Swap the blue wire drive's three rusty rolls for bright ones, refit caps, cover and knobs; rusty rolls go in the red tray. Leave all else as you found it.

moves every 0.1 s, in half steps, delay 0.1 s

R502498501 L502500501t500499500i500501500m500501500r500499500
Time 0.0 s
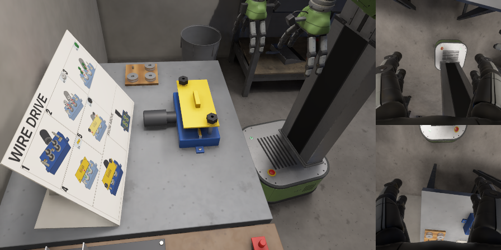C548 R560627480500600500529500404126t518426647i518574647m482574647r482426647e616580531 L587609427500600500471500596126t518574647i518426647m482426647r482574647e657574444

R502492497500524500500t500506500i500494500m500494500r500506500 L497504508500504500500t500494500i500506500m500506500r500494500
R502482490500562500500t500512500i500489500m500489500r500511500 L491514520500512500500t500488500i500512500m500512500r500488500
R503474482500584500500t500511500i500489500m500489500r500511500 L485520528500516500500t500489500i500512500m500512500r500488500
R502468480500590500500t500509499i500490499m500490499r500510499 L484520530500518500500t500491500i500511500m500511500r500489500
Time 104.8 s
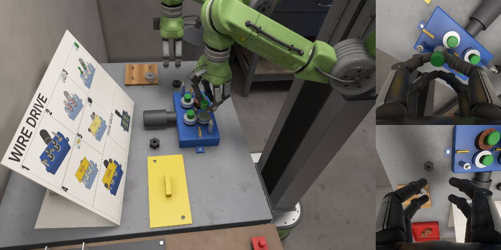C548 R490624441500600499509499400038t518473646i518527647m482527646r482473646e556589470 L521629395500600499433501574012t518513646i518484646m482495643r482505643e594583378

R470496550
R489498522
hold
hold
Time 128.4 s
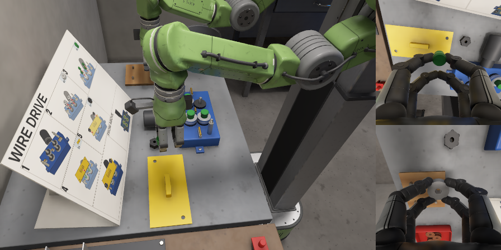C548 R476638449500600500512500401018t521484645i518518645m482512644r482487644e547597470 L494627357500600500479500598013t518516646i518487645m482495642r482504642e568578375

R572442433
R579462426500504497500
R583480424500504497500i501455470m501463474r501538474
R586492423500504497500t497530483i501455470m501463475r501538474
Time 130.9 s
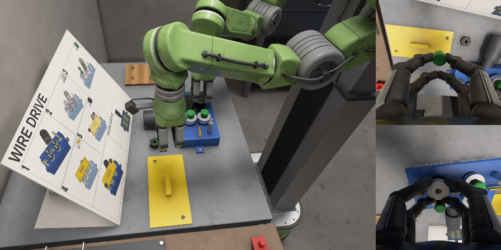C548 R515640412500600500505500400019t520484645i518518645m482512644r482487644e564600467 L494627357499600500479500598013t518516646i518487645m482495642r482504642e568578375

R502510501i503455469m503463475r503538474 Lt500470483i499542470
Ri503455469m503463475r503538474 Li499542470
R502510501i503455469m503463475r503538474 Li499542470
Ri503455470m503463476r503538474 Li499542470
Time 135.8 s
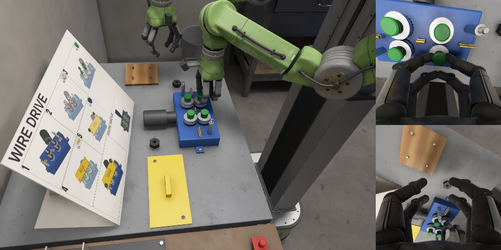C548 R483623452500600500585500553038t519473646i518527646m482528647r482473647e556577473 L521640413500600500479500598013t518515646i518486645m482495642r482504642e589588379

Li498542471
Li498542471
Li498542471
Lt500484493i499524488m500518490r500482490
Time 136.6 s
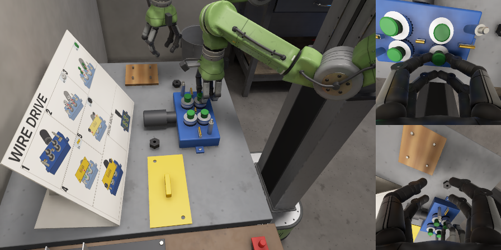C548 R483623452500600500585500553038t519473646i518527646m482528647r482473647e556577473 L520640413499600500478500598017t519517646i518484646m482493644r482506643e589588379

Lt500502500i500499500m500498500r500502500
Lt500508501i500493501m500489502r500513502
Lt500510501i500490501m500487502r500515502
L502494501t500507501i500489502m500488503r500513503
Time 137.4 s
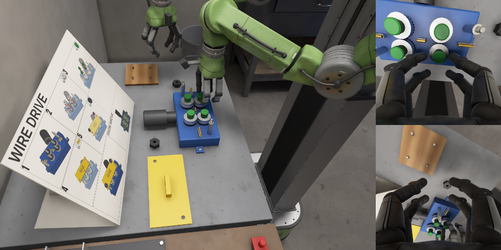C548 R483623452500600500585500553038t519473646i518527646m482528647r482473647e556577473 L521637413499600500479500598037t519525647i518472647m482477646r482523646e589587379

L495482521i500503500m500499500r500501500
L495492528
L496500527
L499506519
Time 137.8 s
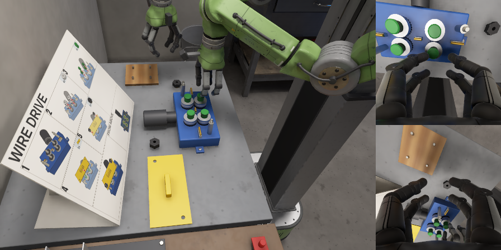C548 R483623452500600500585500553038t519473646i518527646m482528647r482473647e556577473 L520633416499600500479500598033t519524646i518475647m482476647r482524647e586585380

L501512508
L502514501
L503516500
L503522500
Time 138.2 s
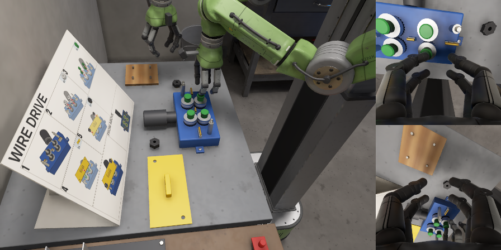C548 R483623452500600500585500553038t519473646i518527646m482528647r482473647e556577473 L519634419499600500479500598032t519524646i518476646m482476647r482524647e585586381

L503526500
L503528500
hold
L502518501i500499504
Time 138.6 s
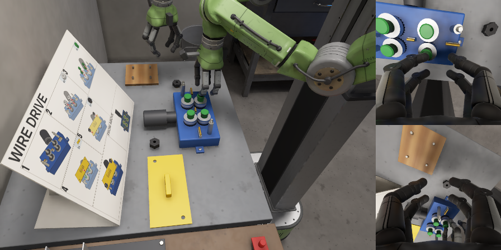C548 R484623452500600500585500553038t519473646i518527646m482528647r482473647e556577472 L519635419498600499478501598032t519524646i518476643m482476647r482524647e585587381

L502506501i500499505
L503494500i500499505
L501486498i500499504
L500476493504492498500i500499503
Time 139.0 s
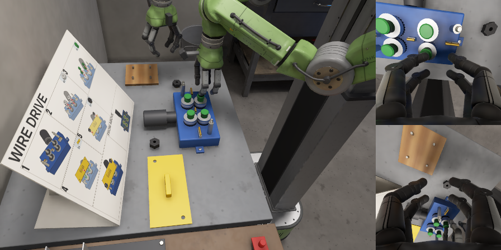C548 R483623452500600500585500553038t519473646i518527646m482528647r482473647e556577473 L519634419499600499479501598032t519524646i518476647m482476647r482524647e585586381

L497464480503476500500i500501500
L494466464500448500500i500501498
L486482446500418500500
L480496435500400500500
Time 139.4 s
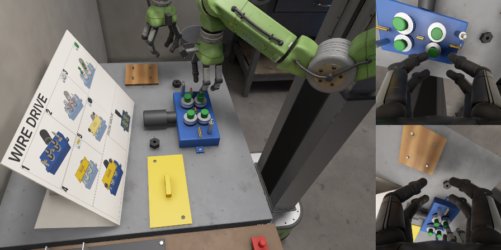C548 R483623452500600500585500553038t519473646i518527646m482528647r482473647e556577473 L518628415499600500459500591032t519524646i518476648m482476647r482524647e585584381

L476500429500394500500
L477500428500392500500
L479500429500392500500
L479498429498394499500e488504499
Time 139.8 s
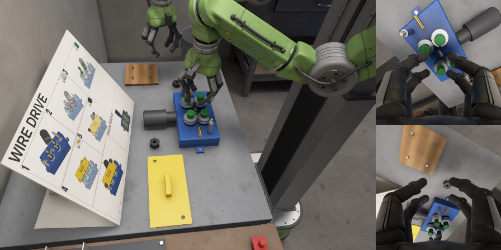C548 R483623452500600500585500553038t519473646i518527646m482528647r482473647e556577473 L513628400499600501406499535033t519524646i518475647m482476647r482524647e585587380

L480498427498394499500e487494498
L479500429497394500500e484500498
L479500429497394500500e481502496
L477498428499394502500e475502494
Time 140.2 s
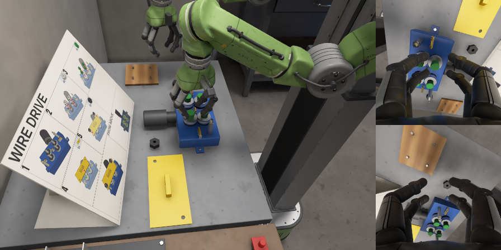C548 R483623452500600500585500553038t519473646i518527646m482528647r482473647e556576473 L508628384500600500410500457033t519524646i518475647m482476647r482524647e582588380

L479498429500394500500e474500492
L479500429500394500500e471500489
L479498429497394500500e468498487
L479500429497394500500e467498484
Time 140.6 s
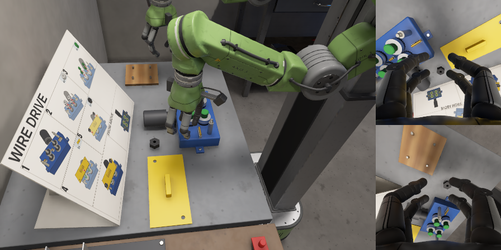C548 R483623452500600500585500553038t519473646i518527646m482528647r482473647e556577473 L503628368500600501469500405033t519524646i518475647m482476647r482524647e576588378

L479500429500394500500e467498481
L479508432500392500500
L480518435497392500500
L483532444497394500500
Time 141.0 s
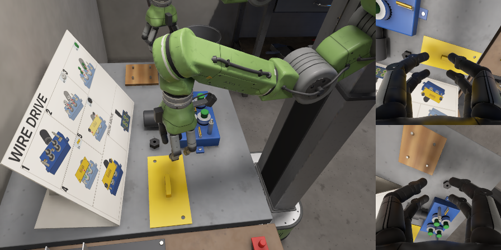C548 R483623452500600500585500553038t519473646i518527646m482528647r482473647e556577473 L498629353500600501548500412033t519524646i518475647m482476647r482524647e568588374

L488546458499394502500
L494552474499394502500
L500548490499394502500e501524498
L501534498499416502500
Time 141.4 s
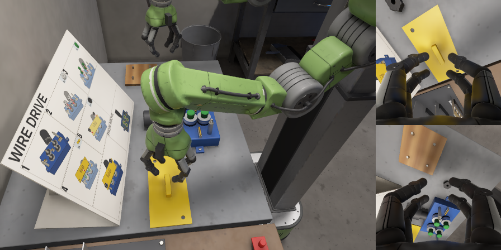C548 R483623452500600500585500553038t519473646i518527646m482528647r482473647e556577473 L494638343501600500597499474033t519524646i518475647m482476647r482524647e563595370

L503516502499460502500
hold
hold
L502498501500500500500
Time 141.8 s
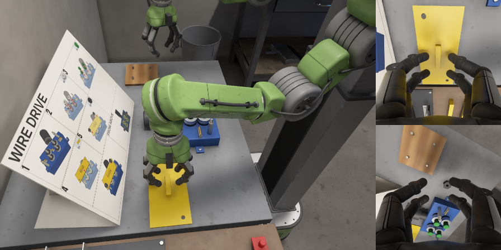C548 R483623452500600500585500553038t519473646i518527646m482528647r482473647e556577473 L494643342501600500599499512033t519524646i518475647m482476647r482524647e564597370

hold
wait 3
L503498502
hold
hold
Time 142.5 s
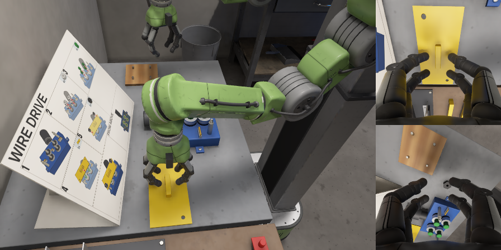C548 R483623452500600500585500553038t519473646i518527646m482528647r482473647e556577473 L494643342501600500599499512033t519524646i518475647m482476647r482524647e564597370

hold
L502506501
L500514503499498502500
L499522502
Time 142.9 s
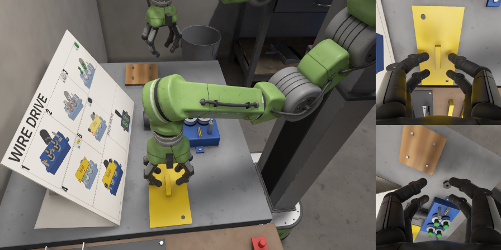C548 R483623452500600500585500553038t519473646i518527646m482528647r482473647e556577473 L494644343501600500599499513033t519524646i518475647m482476647r482524647e564597370

L500526500
L502530501
L503530502
L502522501
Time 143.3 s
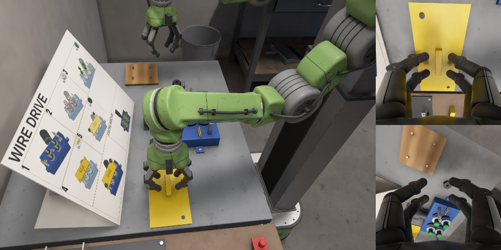C548 R483623452500600500585500553038t519473646i518527646m482528647r482473647e556577473 L494650343500600500599500513033t519524646i518475647m482476647r482524647e565599371

L502514501
hold
hold
L503500500
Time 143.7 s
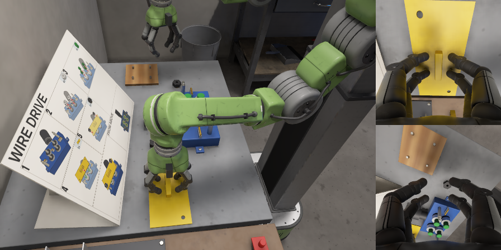C548 R483623452500600500585500553038t519473646i518527646m482528647r482473647e556577473 L494653343500600500599500513033t519524646i518475647m482476647r482524647e565600371

hold
L502498501t500498500i500503500m500503500r500497500
Lt500496500i500506500m500505500r500495500
L502498501500498500500t500496500m500505500
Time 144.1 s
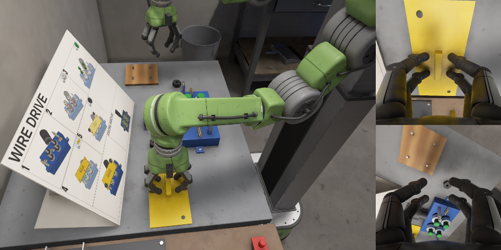C548 R483623452500600500585500553038t519473646i518527646m482528647r482473647e556577473 L494653343500600500599500513030t519523646i518477647m482477647r482523647e565600371

Lt500496500i500506500m500505500r500495500
Lt500496500i500506500m500505500r500495500
Lt500496500i500506500m500505500r500495500
Lt500496500i500506500m500505500r500495500
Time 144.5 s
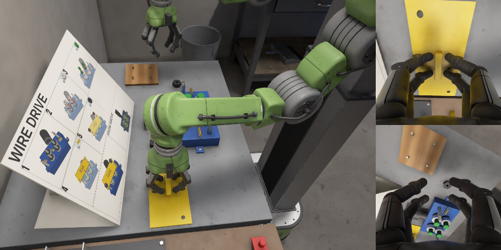C548 R483623452500600500585500553038t519473646i518527646m482528647r482473647e556577473 L494653343500600500599500514018t519518646i518484647m482483647r482517647e565600371

Lt500496500i500506500m500505500r500495500
Lt500496500i500506499m500505500r500495500
Lt500501500i500502499m500501500r500499500
Lt500489495i500519491m500518492r500482492
Lt500477487i500535478m500534479r500466479
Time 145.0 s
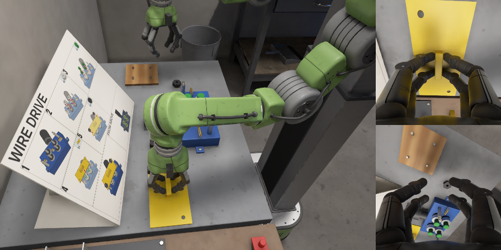C548 R483623452500600500585500553038t519473646i518527646m482528647r482473647e556577473 L494653343500600500599500514011t519515647i518487648m482487647r482514647e565600371

Lt500469481i500544468m500543469r500456468
Li500542469
L502494501m500541470r500458470
L502482501t500471483
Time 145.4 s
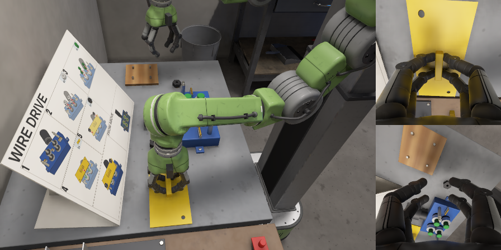C548 R483623452500600500585500553038t519473646i518527646m482528647r482473647e556577473 L494653343500600500599500514007t519513645i518490646m482489646r482512646e565600371

L502464501500502500500
L502438501
L502414504
L505400513
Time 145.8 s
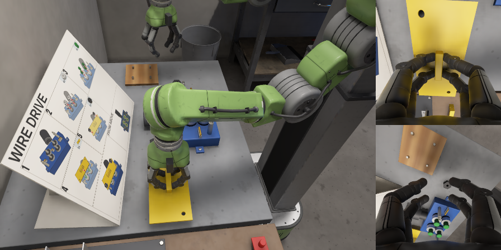C548 R483623452500600500585500553038t519473646i518527646m482528647r482473647e556577473 L494646343500600500599500513007t519513645i518490646m482489646r482512646e565599371

L511398532
L521428568
L530462600501500498500
L534486615
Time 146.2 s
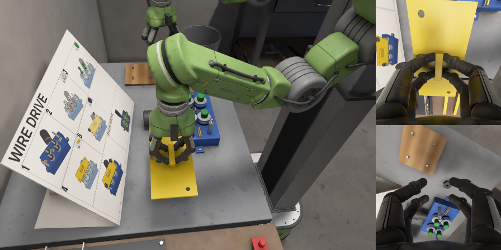C548 R483623452500600500585500553038t519473646i518527646m482528647r482473647e556577473 L496627350499600499599501513007t519513645i518490646m482489646r482512646e566591373

L536496619
L536500619
L536500616
L537500614
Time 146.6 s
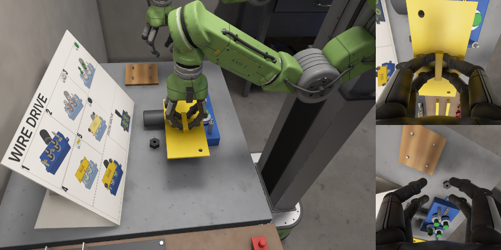C548 R483623452500600500585500553038t519473646i518527646m482528647r482473647e556577473 L504625375500600499599500513007t519513645i518490646m482489646r482512646e576590379

L535502610
L529506591
L523508568
L514506536
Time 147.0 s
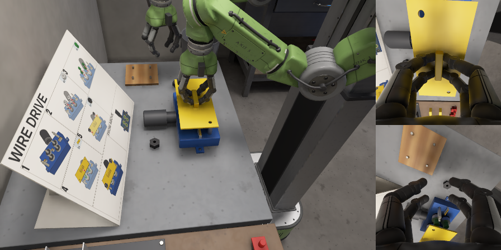C548 R483623452500600500585500553038t519473646i518527646m482528647r482473647e556577472 L511625398500600499599500513007t519513645i518490646m482489646r482512646e580591381

L506500512
hold
L503500500
hold
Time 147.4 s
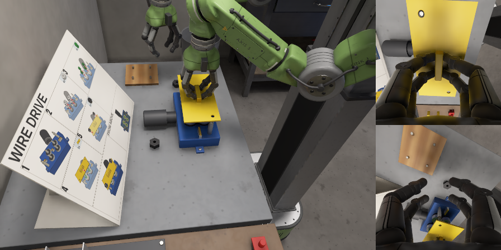C548 R483623452500600500585500553038t519473646i518527646m482528647r482473647e556577473 L512626402500600500599500513007t519513645i518490646m482489646r482512646e581591382

L502500501
L500506503
L499512504500498503500
L499512504e504510501
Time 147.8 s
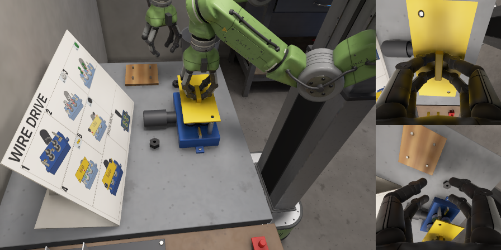C548 R483623452500600500585500553038t519473646i518527646m482528647r482473647e556577473 L512627403500600500599500513007t519513645i518490646m482489646r482512646e581592382

L502510501e504502501
L503510500e506502499
L503512500e504504498
L503512500e504502498
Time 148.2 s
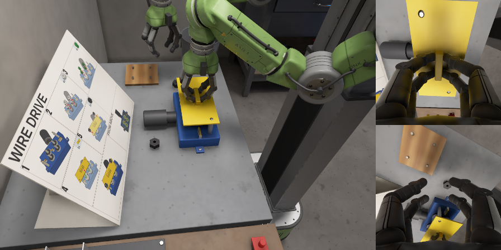C548 R483623452500600500585500553038t519473646i518527646m482528647r482473647e556577473 L512630403499600500599501514007t519513645i518490646m482489646r482512646e581594381

L502512501e504502498
hold
hold
L503500500
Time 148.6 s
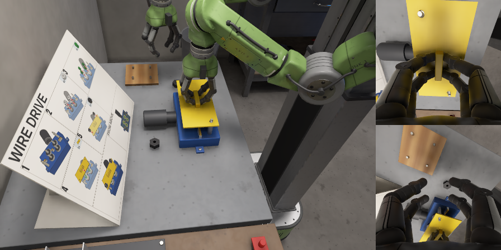C548 R483623452500600500585500553038t519473646i518527646m482528647r482473647e556577473 L512632403499600500599501514007t519513645i518490646m482489646r482512646e582594381

hold
R504502498t500502500i500497500m500497500r500503500 Lt500478488i500534479m500533479r500466479
R516520494t500505500i500495500m500495500r500505500 L503500500500498500500t500492497i500513495m500513495r500487495
R531540487m500495500 Lt500501500i500500501m500500501r500500501
R545562481t500505500i500496500m500495500r500504500 Lt500501500i500499500m500499500r500501500
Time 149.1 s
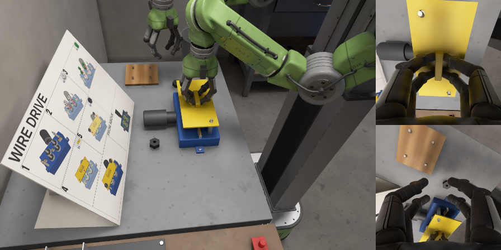C548 R485626451500600500585500553032t519476646i518524646m482524647r482476647e557578473 L512632403499600500599501515008t519514645i518489646m482488646r482513646e582594381

R552574478t500508498i500488497m500488497r500512497 L503502500t500501499i500499499m500499499r500501499
R548570480t500501500i500498500m500498500r500502500 Lt500502499i500498499m500499499r500502499
R538552485t500507498i500490497m500489497r500510497 Lt500505500i500494500m500495500r500505500
R520528492t500497501i500504501m500504501r500496501 Lt500506501i500492500m500493500r500506500
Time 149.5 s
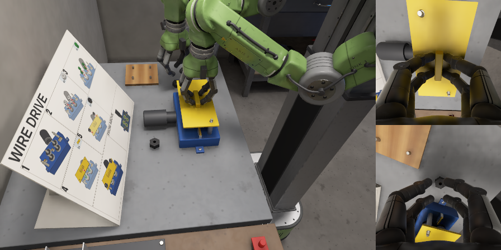C548 R495641447500600500585500553019t519481646i518517645m482517646r482483645e566586474 L512632403499600500599501515014t519516645i518486646m482486646r482515646e582594381

Ri500504501m500504501r500496501 L500496500t500504501
R503500500i500506502 L502484501t500501501m500497500r500502500
R503498500 L500472497r500501501
L484468484i500500501
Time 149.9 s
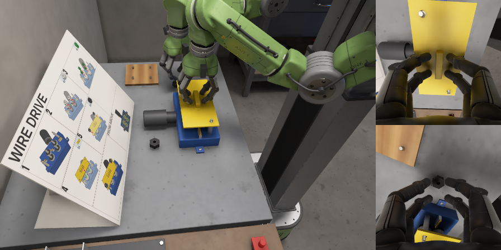C548 R497644446500600500585500553024t519479646i518520646m482520646r482480646e568587475 L512630403499600500599501515025t519521646i518479646m482480646r482520646e582593381

L465470466500498500500i500501500
L440482443500496500500i500501500
L419494424500496500500
L411498415500496500500
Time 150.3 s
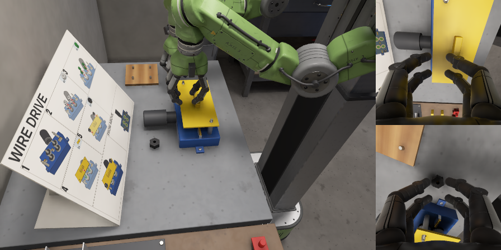C548 R497643446500600500585500553025t519479646i518520647m482520646r482480646e568587475 L502626394500600501599500517025t519520646i518480647m482480646r482521647e575589382

L411504418499496502500
L430538433499496502500
L453572455499496502500
L479580478
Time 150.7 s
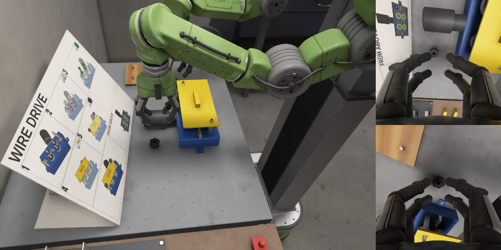C548 R496643446500600500585500553025t519479646i518520647m482520646r482480646e568587475 L484631378501600501598499520024t519520646i518480647m482480646r482521647e559589379

L496568495
L504540501
L503512502
hold
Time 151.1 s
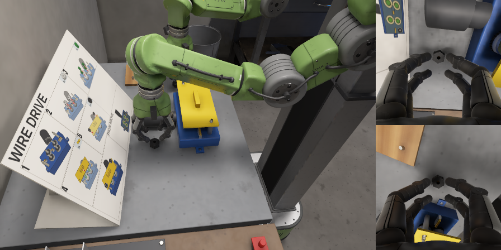C548 R497643446500600500585500553025t519479646i518520647m482520646r482480646e568587475 L482643376500600500598500520024t519520646i518480647m482480646r482521647e558595379

L502500501
hold
hold
R500506500 L502506501500498500500
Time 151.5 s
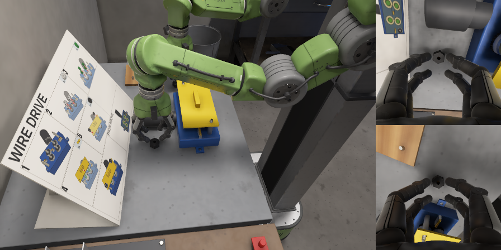C548 R497643446500600500585500553025t519479646i518520647m482520646r482480646e568587475 L482643376500600500598500520024t519520646i518480647m482480646r482521647e558595379

R500516500 L503516502
R500524500 L502522501
R502526501 L502526501
R502528501 L502530501
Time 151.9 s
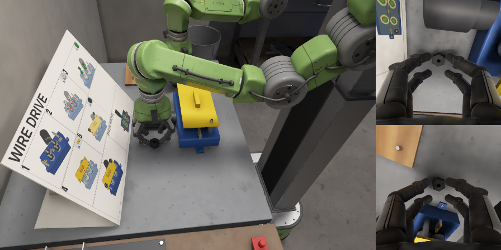C548 R496647446500600500585500553025t519479646i518520647m482520646r482480646e568588475 L482647376500600500598500521024t519520646i518480647m482480646r482521647e559596379

R502530501 L503528500
R502524501 L503522500
R503516500 L502516501
L502508501
